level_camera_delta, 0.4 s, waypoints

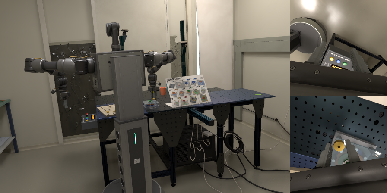R 54 499 2283, 0 100 -1, 73 0 -69, 33. L -693 426 1882, 2 100 0, -44 1 90, 60. Base. Camera 574, -1 20 98, 100 7 0

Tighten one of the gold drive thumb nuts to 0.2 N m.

R500500500500500500480 L500500500 B500500500
